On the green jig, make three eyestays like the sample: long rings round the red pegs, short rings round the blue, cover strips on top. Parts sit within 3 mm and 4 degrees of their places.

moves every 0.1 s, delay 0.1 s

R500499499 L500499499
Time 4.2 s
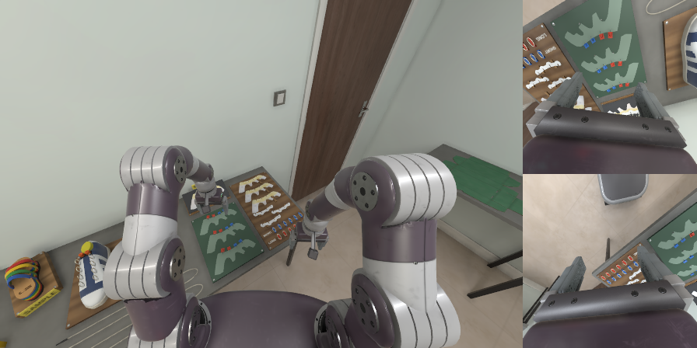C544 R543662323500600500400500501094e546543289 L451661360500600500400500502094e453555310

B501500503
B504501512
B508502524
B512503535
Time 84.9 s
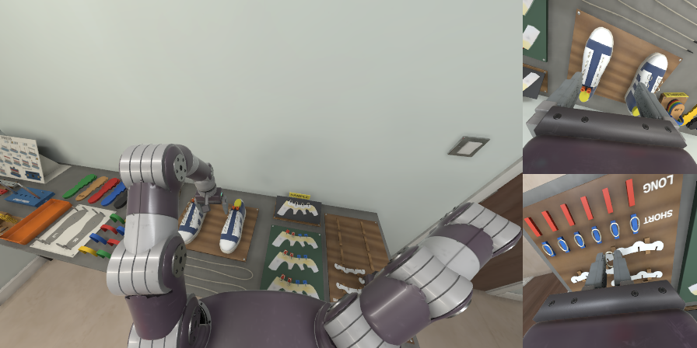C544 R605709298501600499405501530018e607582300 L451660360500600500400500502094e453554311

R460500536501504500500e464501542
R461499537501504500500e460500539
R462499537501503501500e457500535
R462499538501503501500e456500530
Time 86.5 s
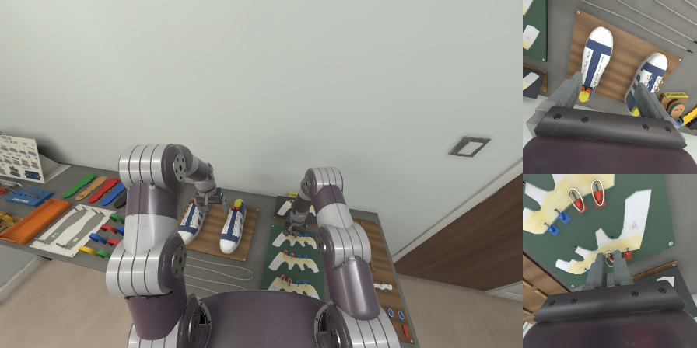C544 R540712362501600500414501551018e543590334 L451660359500600500400500502094e453553310

R487508513501501500500
R494508507
R498508503
R500507499500500501500
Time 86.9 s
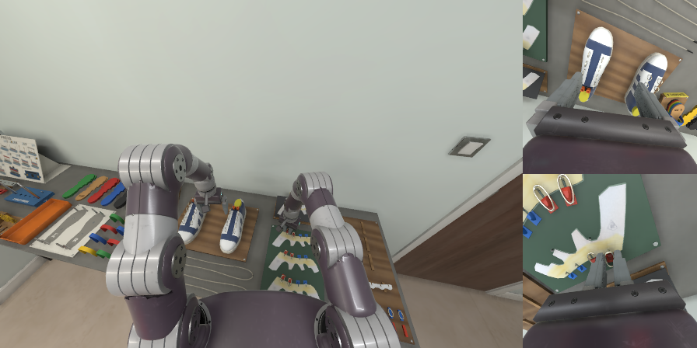C544 R536716366501600500414501552018e540595335 L451660359500600500400500502094e453553310

R500505499
R500504499
R500503499
hold
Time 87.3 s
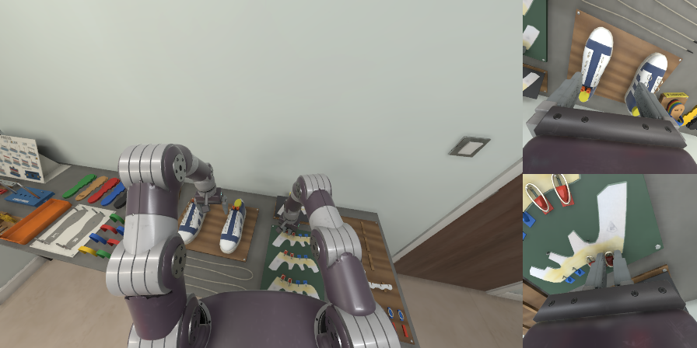C544 R536718366500600500414500552018e540597336 L451660359500600500400500502094e453553310

hold
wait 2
R501500499
hold
R501499499
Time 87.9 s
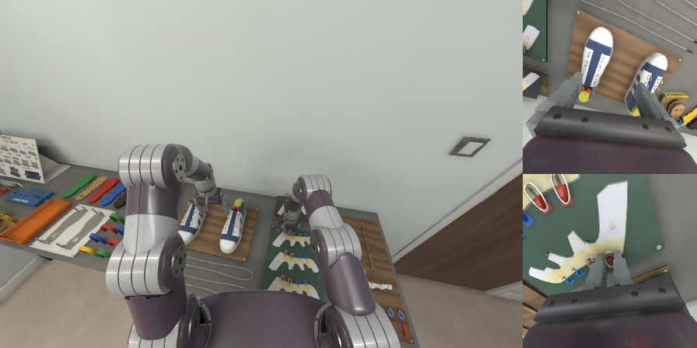C544 R536718366500600500414500552018e540598336 L451660359500600500400500502094e453553310

hold
hold
R500499498500500500505
hold
hold
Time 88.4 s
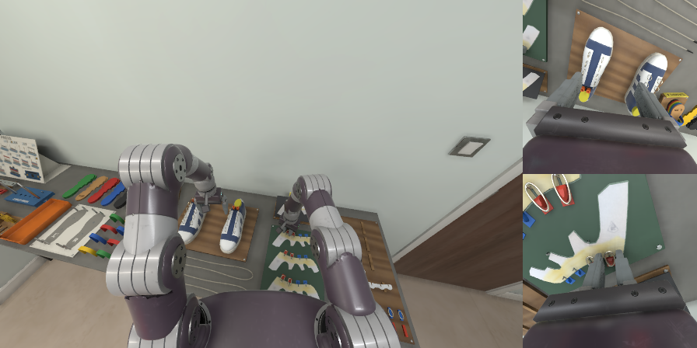C544 R536718365500600500414500552023e540597336 L451660359500600500400500502094e453553310

R501494499
R501488499
R503484495
R507483490500499500500
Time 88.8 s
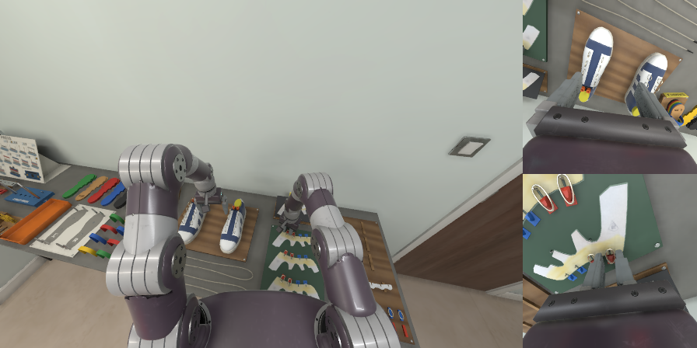C544 R537714365500600500414500552023e541593335 L451660359500600500400500502094e453553310

R515486479500497500500
R522489469500496500500
R528493462500496500500
R532497457500495500500
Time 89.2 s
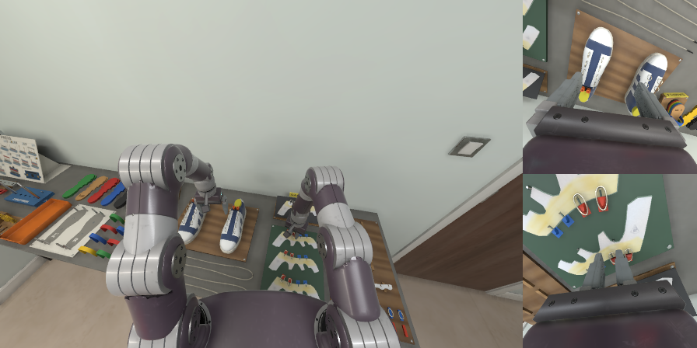C544 R546710353500600500412500547023e547585332 L451660359500600500400500502094e453553310

R533499455500494500500
R532500455499494500500
R532500454499494500500
R533500454500494500500
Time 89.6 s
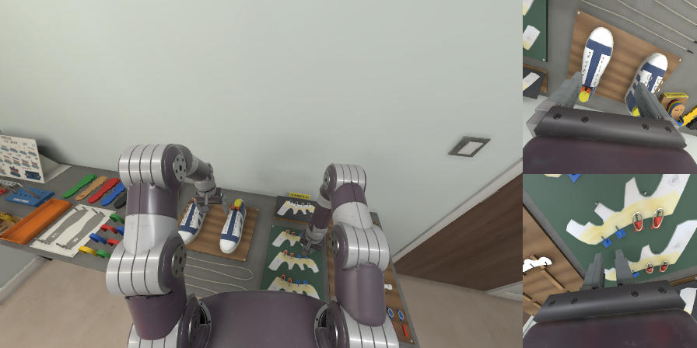C544 R560710334500600500408500539023e560582329 L451660359500600500400500502094e453553310

R534500455500495499500
R533500455499495499500
R533500454499494499500
R532501454500494499500
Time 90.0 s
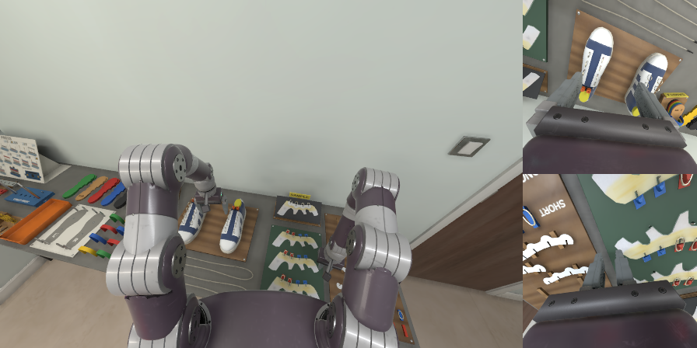C544 R575710314500600500405499531023e579583323 L451660359500600500400500502094e453554310

R533503454500494499500e555510473 Le499501501
R533505455499494499500
R529508460499495499500
R524510466500496499500
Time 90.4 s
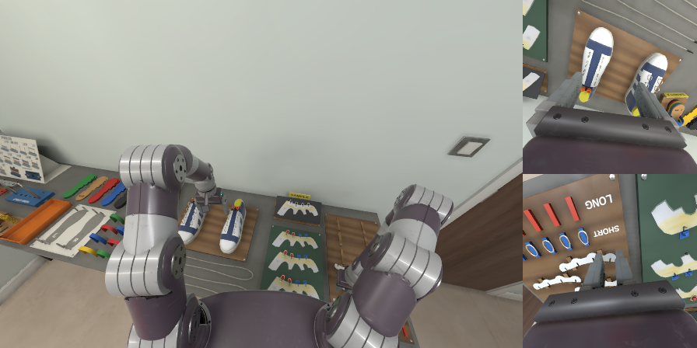C544 R588712296499600500403499523023e602588308 L451660360500600500400500502094e453554310

R518509476500497499500
R511509484499498499500
R505509492
R501508498
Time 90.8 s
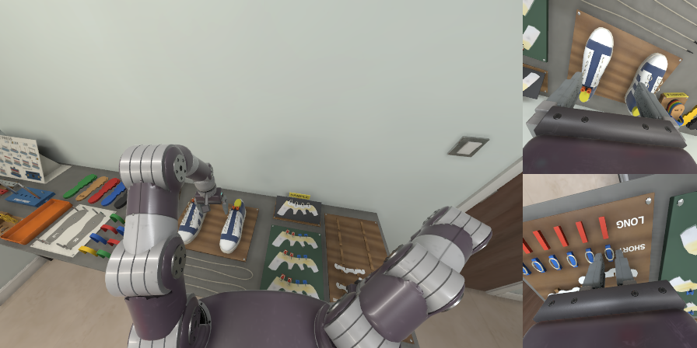C544 R594717288500600500402500520023e611592299 L451660360500600500400500502094e453554311

R499506499
R500504499
R500502499
hold
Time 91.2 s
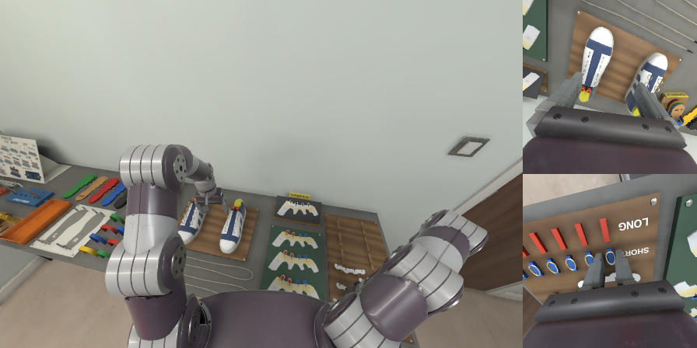C544 R594719288500600500402500520023e611595300 L451660360500600500400500502094e453554310

hold
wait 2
R499499499500500500492
hold
hold
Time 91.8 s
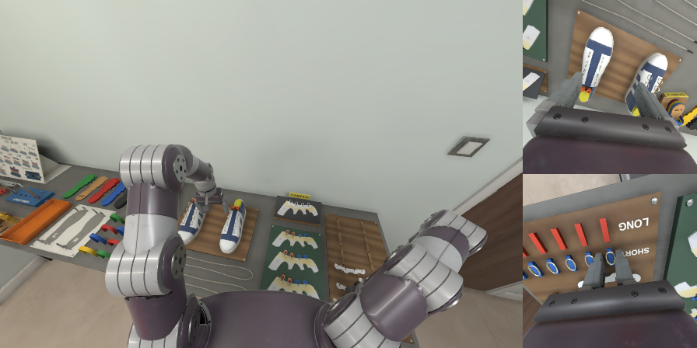C544 R594719288500600500402500520017e611595300 L451660360500600500400500502094e453554310

hold
R500497499
R500492499
R497486500
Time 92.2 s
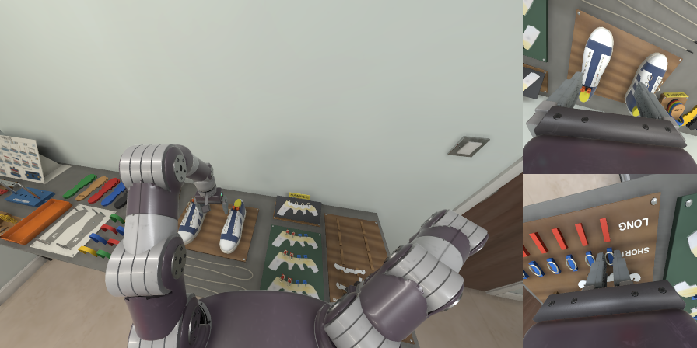C544 R594718288500600500402500520017e611593299 L451660360500600500400500502094e453554310

R492482502500499500500
R484483504500498500500
R473486508500497500500
R463490512500496500500
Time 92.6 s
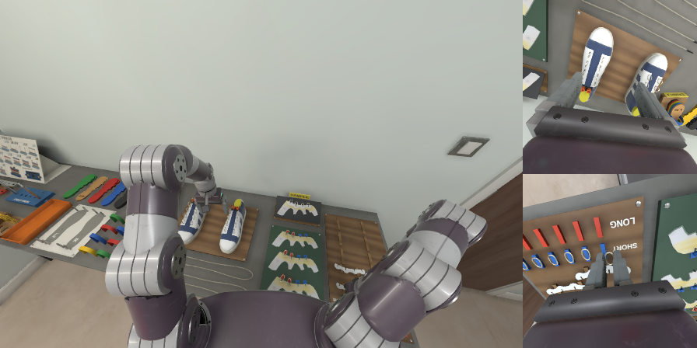C544 R585710292501600500401501516017e604587305 L451660360500600500400500502094e453554311

R457494514501496500500
R453498514501495501500
R451500514500495501500
R451501515500495501500
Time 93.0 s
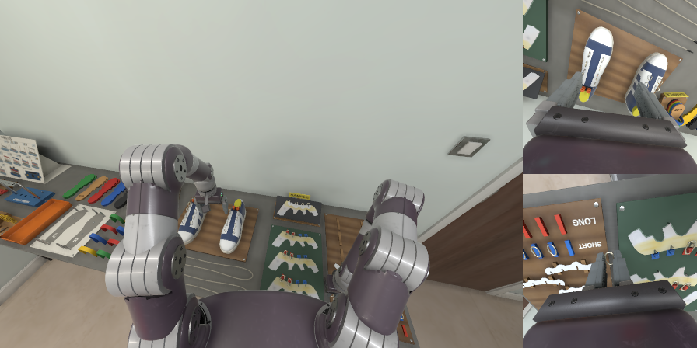C544 R568709297501600500401501510017e579589323 L451660359500600500400500502094e453554310

R451503515501495501500
R454506514501495501500
R460508512501496501500
R469508510500497501500
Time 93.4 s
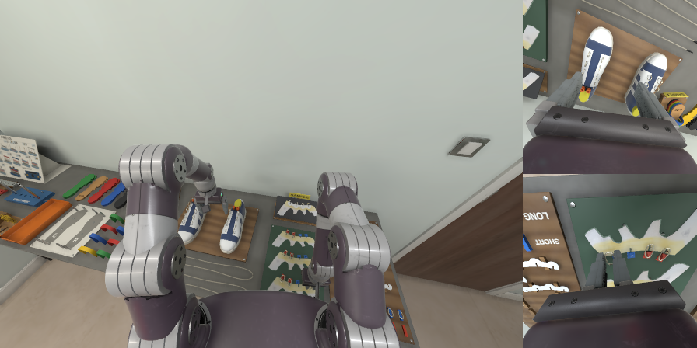C544 R548712303501600500400501504017e547590330 L451660359500600500400500502094e453554310

R479508507500497501500
R489509504
R496509502
R499507500
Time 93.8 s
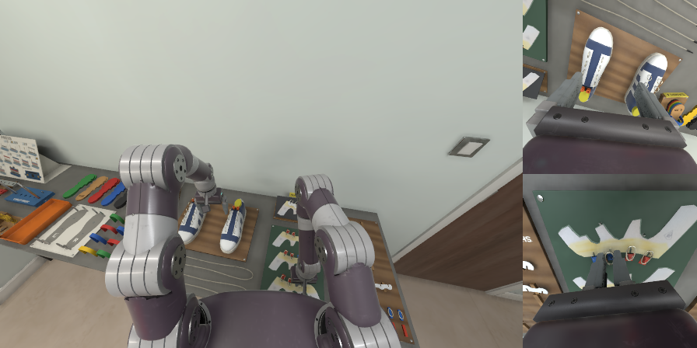C544 R542716306501600500400501501017e538593331 L451660359500600500400500502094e453554310

R500506499
R500505499
R500504499
hold
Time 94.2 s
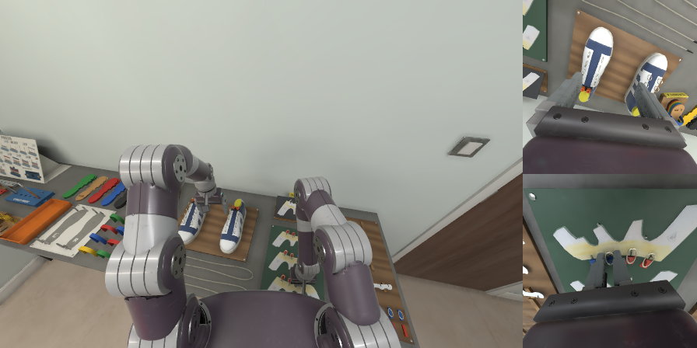C544 R542718306500600500400500501017e538596331 L451660359500600500400500502094e453554310

hold
hold
R500500499500500500505
hold
hold
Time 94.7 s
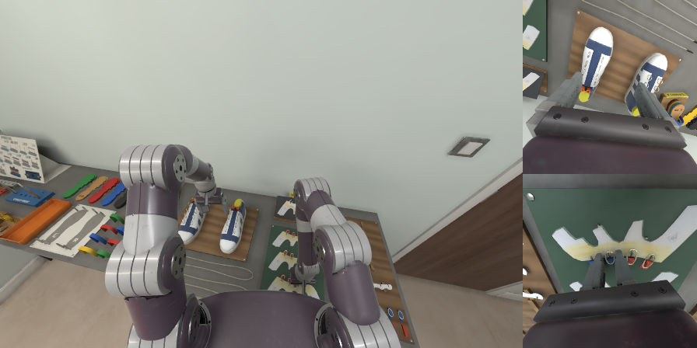C544 R542719306500600500400500501022e538597331 L451660359500600500400500502094e453554310

hold
R501497500
R501491499
R502486498
R507484496500501500500
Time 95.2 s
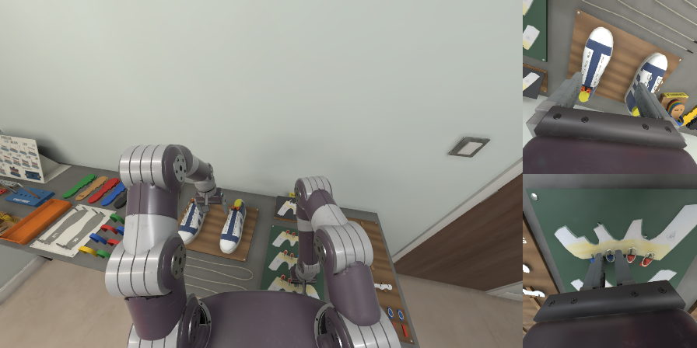C544 R542715306500600500400500501022e539593330 L451660359500600500400500502094e453554310

R515485494
R525488491500502500500
R535492488500503500500
R542496485500504500500
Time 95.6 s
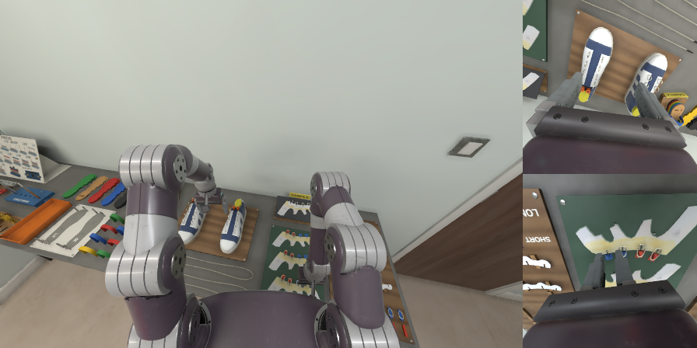C544 R553710302500600500400500504022e556589329 L451660359501600500400501502094e453554310

R545499484500504500500
R546500484500504499500
R547500484500504499500
R547501484500504499500
